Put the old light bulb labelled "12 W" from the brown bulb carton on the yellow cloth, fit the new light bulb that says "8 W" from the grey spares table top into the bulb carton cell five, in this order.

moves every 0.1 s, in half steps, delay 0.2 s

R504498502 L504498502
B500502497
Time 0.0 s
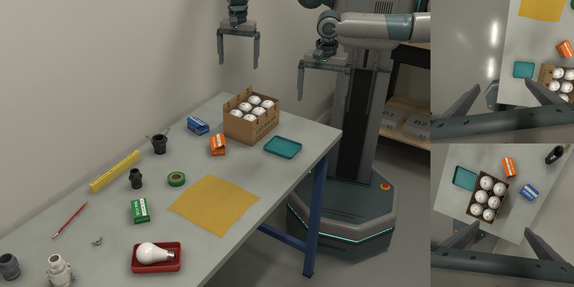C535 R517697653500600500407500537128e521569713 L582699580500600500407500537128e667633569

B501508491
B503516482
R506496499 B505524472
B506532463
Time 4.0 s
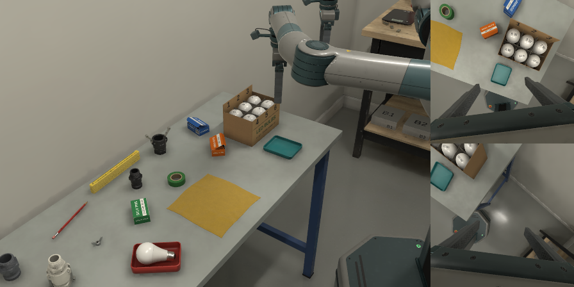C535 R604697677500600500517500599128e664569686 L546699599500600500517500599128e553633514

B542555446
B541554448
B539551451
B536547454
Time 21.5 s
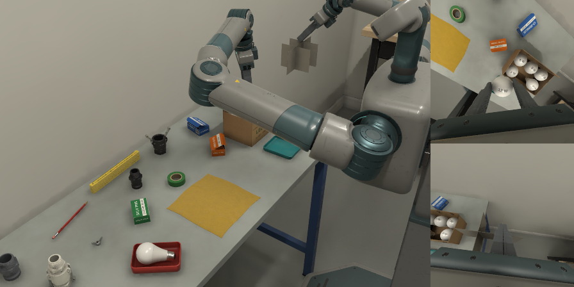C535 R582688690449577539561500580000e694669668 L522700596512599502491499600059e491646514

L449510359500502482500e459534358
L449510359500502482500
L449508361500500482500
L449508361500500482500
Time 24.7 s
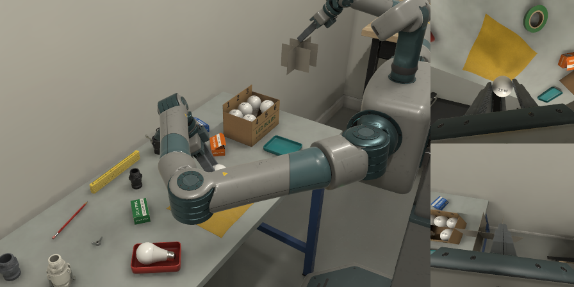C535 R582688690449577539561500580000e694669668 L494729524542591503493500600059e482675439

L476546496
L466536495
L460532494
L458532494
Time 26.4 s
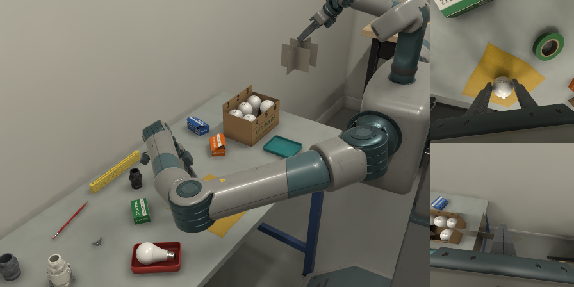C535 R582688690449577539561500580000e694669668 L481749523542591503493500600059e482684441

hold
hold
L500486498
L500464498
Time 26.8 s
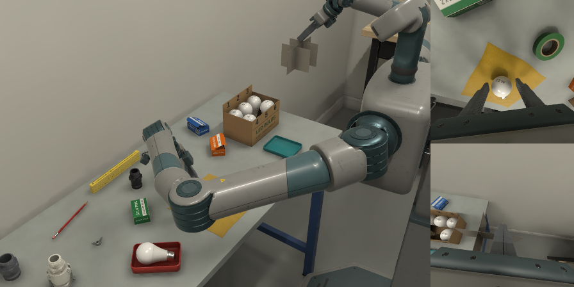C535 R582688690449577539561500580000e694669668 L481749523542591503493500600076e482684441

L500432498
L502400498
L499378494
L495366487
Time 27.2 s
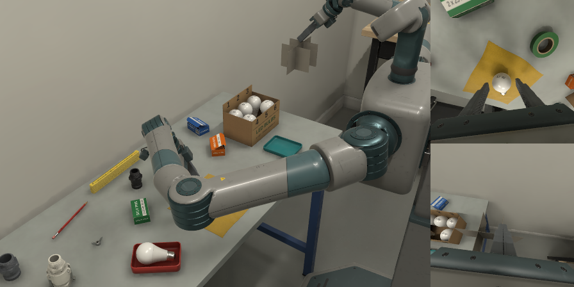C535 R582688690449577539561500580000e694669668 L481743523542591503493500600076e482682441

L483374468500500504500
L467390445499502510500e509442471
L450420417498502516500
L435450397498502522500
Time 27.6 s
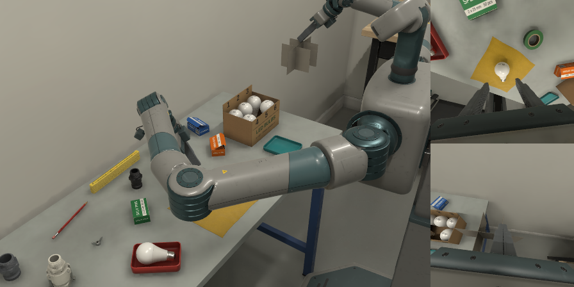C535 R582688690449577539561500580000e694669668 L479724521541591503493499600076e482674440

L427474385498502524500
L423488380498504526500
L421494378498504526500
L421496378498504526500e535490429
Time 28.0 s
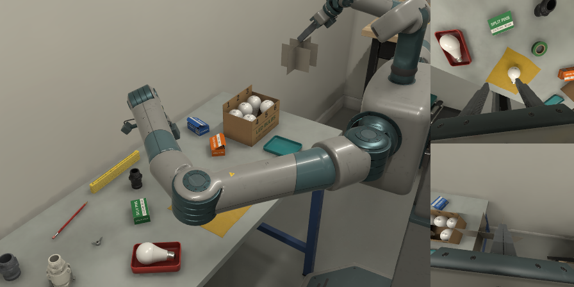C535 R582688690449577539561500580000e694669668 L469715506531595502494499600076e485668431

L421496378498502526500
L419496378498502526500
L419500378498502526500
L419506378497502528500
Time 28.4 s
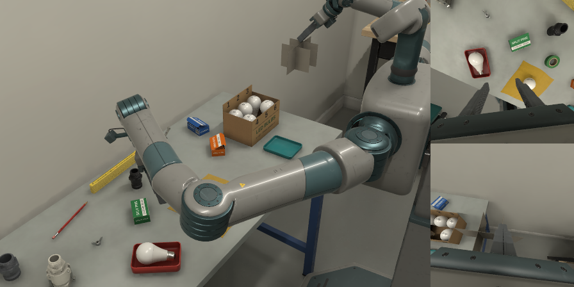C535 R582688690449577539561500580000e694669668 L457715487517598501496499600076e491667419

L428526391498502526500
L444558410498502520500
L462578438
L479584464
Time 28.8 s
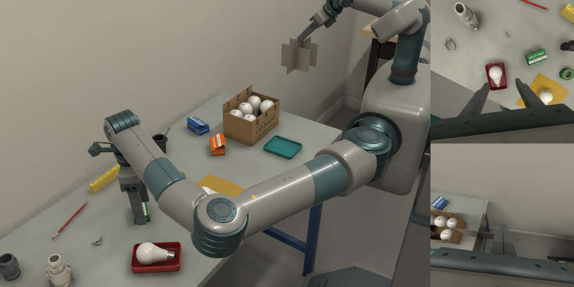C535 R582688690449577539561500580000e694669668 L444717469504600501497499600076e497668408

L492566483e509514489
L499540494
hold
hold
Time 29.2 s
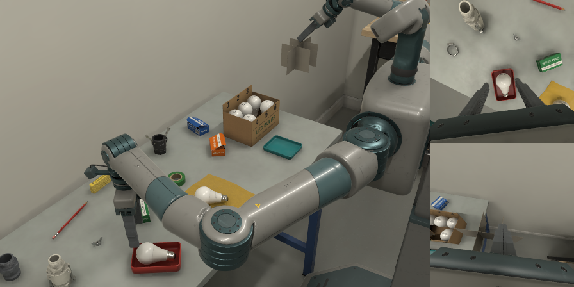C535 R581688690449577539561500580000e694669668 L440729463501600500498500600076e500672404

hold
hold
L504512500500500500497
L508526501
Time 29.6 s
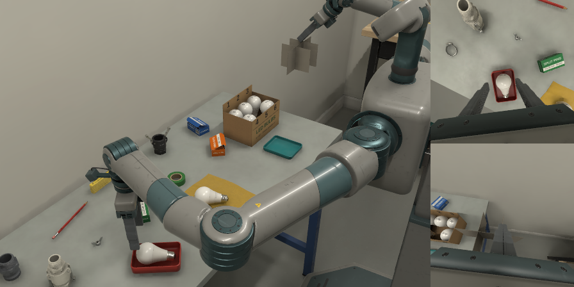C535 R582688690449577539561500580000e694669668 L440731463500600500498500600076e500672404

L512546503500500502497
L514558503
L512560503
L510554501
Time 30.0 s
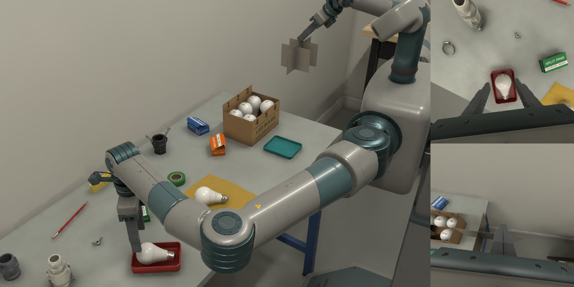C535 R582688690449577539561500580000e694669668 L441735464500600500498500600070e501673403

L506546501
L504540498
L502532498
L502524498
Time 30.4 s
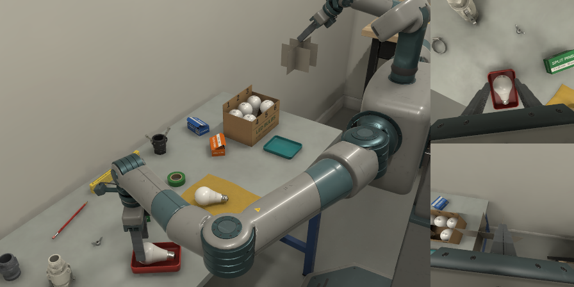C535 R582688690449577539561500580000e694669668 L442744464500600500498500600070e501675402

hold
L502506500
hold
hold
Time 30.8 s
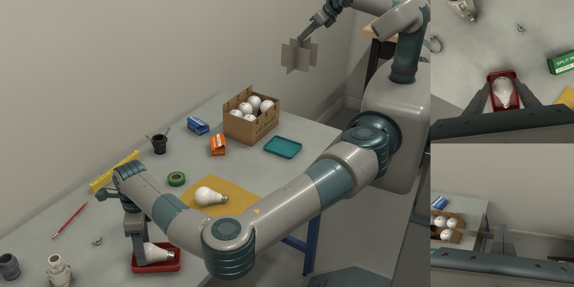C535 R582688690449577539561500580000e694669668 L442748464500600500498500600070e501676402

hold
L502498498500500500497
L502498498500500500496
hold
L502498498500500500497
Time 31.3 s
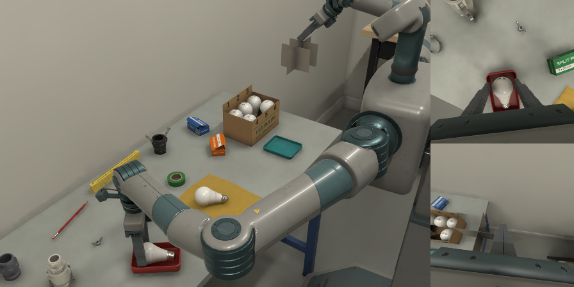C535 R582688690449577539561500580000e694669668 L443748464499600500498500600067e501677402

hold
L500498500500500500497
hold
hold
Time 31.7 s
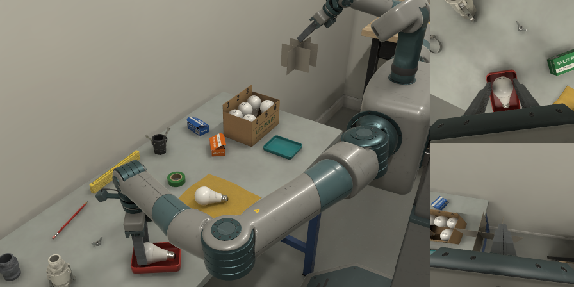C535 R582688690449577539561500580000e694669668 L443748464500600500498500600063e501677402

hold
L502498498
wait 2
L506490499
L510482499
L516468500
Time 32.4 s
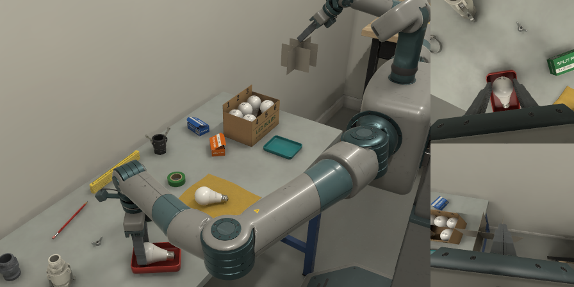C535 R582688690449577539561500580000e694669668 L442748464500600500498500600060e501677402

L520460500
L522452500
L522450500
L522450500
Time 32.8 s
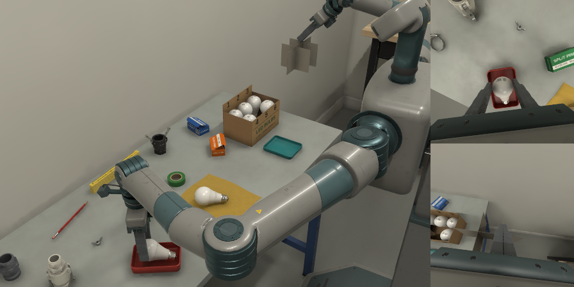C535 R582688690449577539561500580000e694669668 L445743464499600500498500600060e502675401

L520448500
L518434500
L514420499
L508408499500500498497e495474508
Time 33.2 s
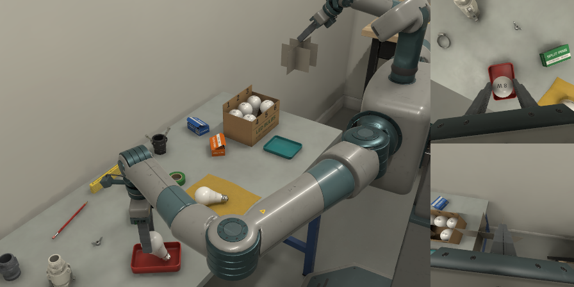C535 R582688690449577539561500580000e694669668 L448736464499600500498500600060e503674400

L506404503500500498496e491468513
L506424505e491476511
L504454502500500498497
L504478500
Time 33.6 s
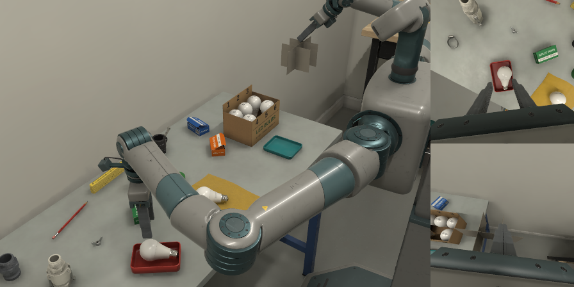C535 R582688690449577539561500580000e694669668 L449721465500600500498500600056e503669400

L502492500500500500497
hold
L502498500500500500497
L502498498
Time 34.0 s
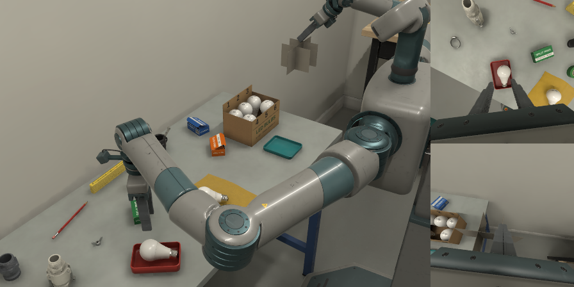C535 R582688690449577539561500580000e694669668 L449718465500600500498500600050e502668401

L502498498500500500497
hold
L502498498500500500497
hold
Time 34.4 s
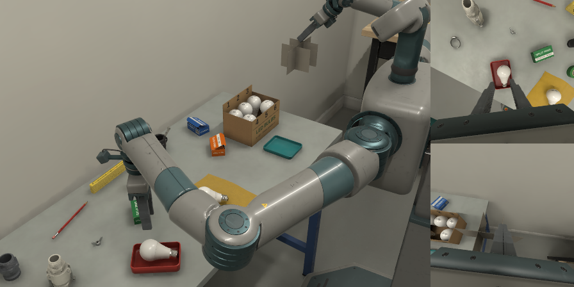C535 R582688690449577539561500580000e694669668 L449718465501600500498500600044e502668401

L502498498500500500497
hold
L502500500500500500497
hold
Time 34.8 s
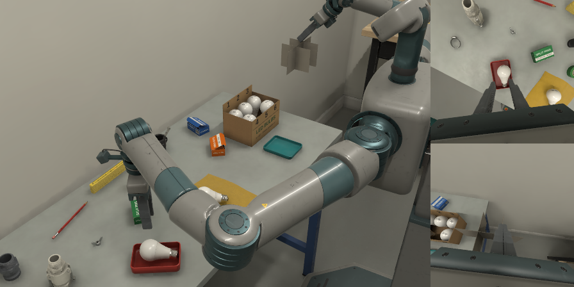C535 R582688690449577539561500580000e694669668 L449718465501600500498500600038e502668401

L502498500500500500497
L500498498
L500498498500500500497
hold
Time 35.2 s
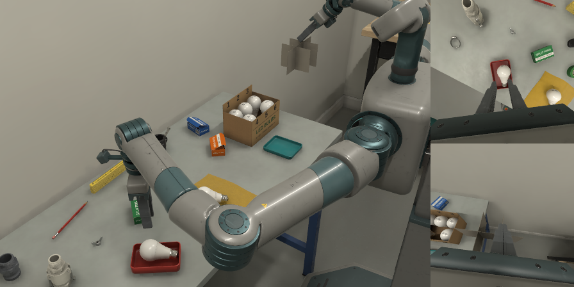C535 R582688690449577539561500580000e694669668 L449718465501600500498500600032e502669401

L502498498500500500497
hold
L502498498500500500497
hold
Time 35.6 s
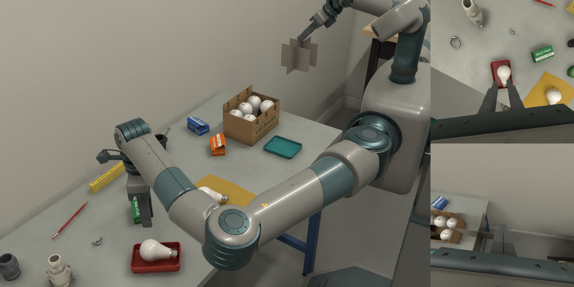C535 R582688690449577539561500580000e694669668 L449718465501600500498500600026e502669401

L502498500500500500497
hold
L502498500500500500497
hold
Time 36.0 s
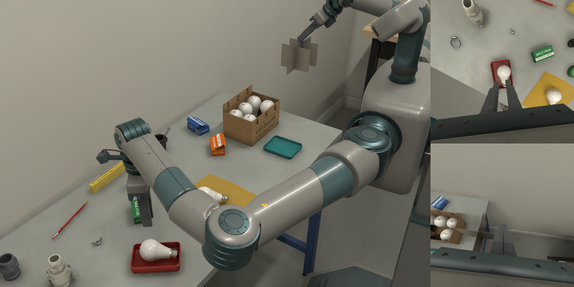C535 R582688690449577539561500580000e694669668 L449718465501600500498500600020e502669401

L502498498500500500497
hold
L502498498500500502497
hold
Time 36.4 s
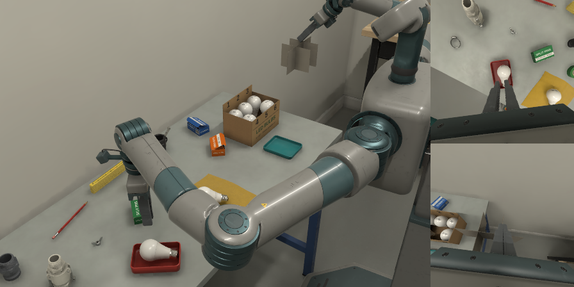C535 R582688690449577539561500580000e694669668 L449718465501600500498500600014e502668401

L502498498502500500497
hold
L502500500500500500497
L500508500500500500540
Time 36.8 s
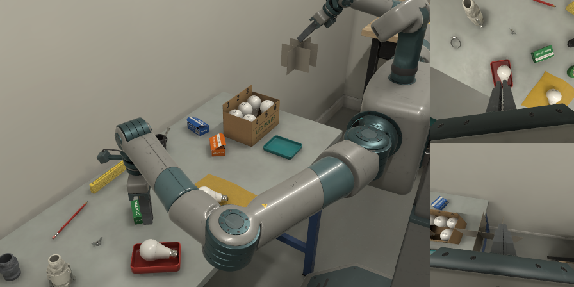C535 R582688690449577539561500580000e694669668 L449718465501600500498500600005e502669401

L498522502500502500540
L494542503500504500540
L489564505500508502538
L485580507500508502500
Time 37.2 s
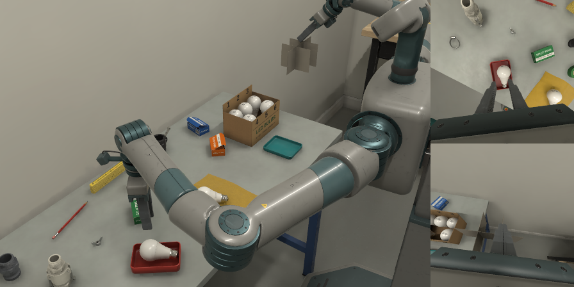C535 R582688690449577539561500580000e694669668 L449720465501600500498500600045e502669401

L485588509500510502500
L485586507500508500523
L487580507500508500500
L492566503
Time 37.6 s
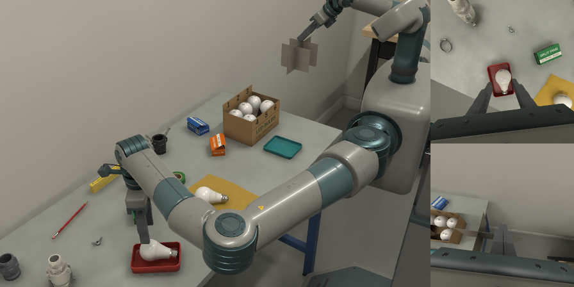C535 R582688690449577539561500580000e694669668 L446734466500600500503500600068e501673402

L496552502500504502500
L500540500
L502532500
L502528498
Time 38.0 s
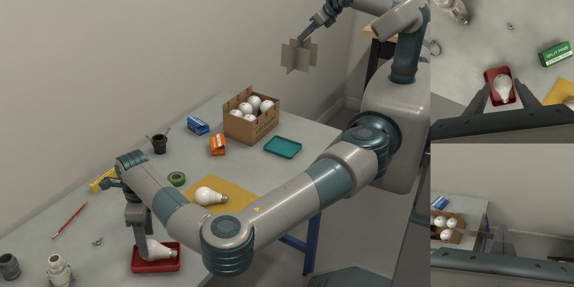C535 R582688690449577539561500580000e694669668 L445743467501600500506500600068e501675403

L502522498
L500516500
hold
hold
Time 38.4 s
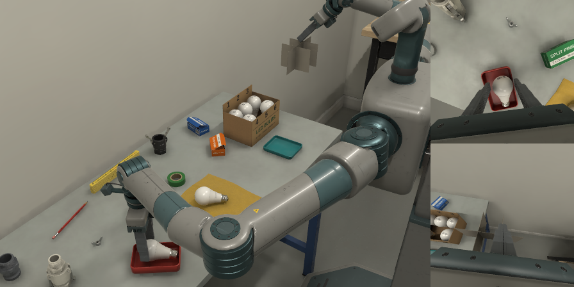C535 R582688690449577539561500580000e694669668 L445748467500600500506500600068e501677403

hold
L502498498
hold
hold
L502498498500500500497
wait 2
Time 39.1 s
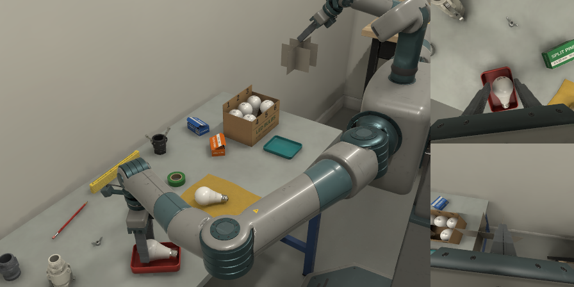C535 R582688690449577539561500580000e694669668 L445749467500600500506500600068e501677403

L502498500500500500497
hold
L502498500500500500497
hold
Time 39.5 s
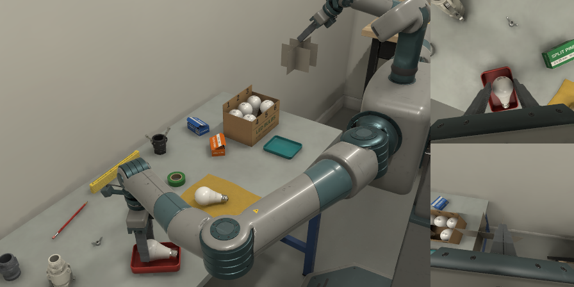C535 R582688690449577539561500580000e694669668 L445749467500600500506500600062e501677403

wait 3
L502492498500500496500
L504484496501500490500
L508476497500500484500
L511470495500500478500
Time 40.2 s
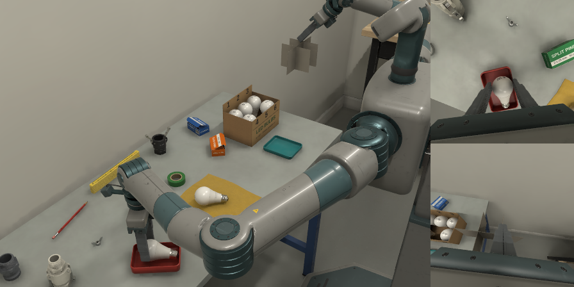C535 R582688690449577539561500580000e694669668 L445748467501600500506500600060e500677403

L515468493499500470500e473488536
L517466494497500464500
L521466492498500458500
L525468492496500453500
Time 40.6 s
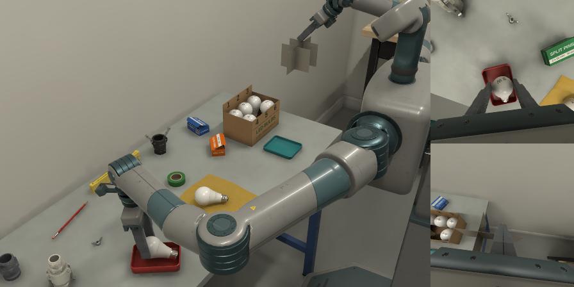C535 R582688690449577539561500580000e694669668 L446745466511599500506500600060e498676406

L527468492497500451500
L527468492497500451500
L525472494498500458500
L520476496499500466500
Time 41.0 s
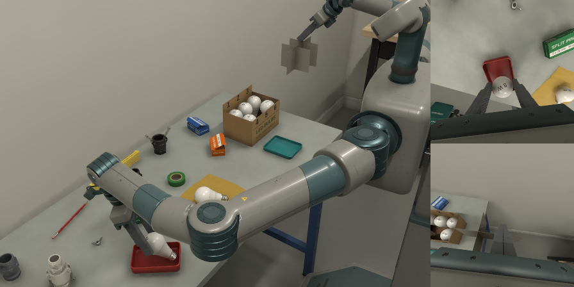C535 R582688690449577539561500580000e694669668 L450739465538593498506500600060e492676416

hold
hold
L504496498498500496500
hold
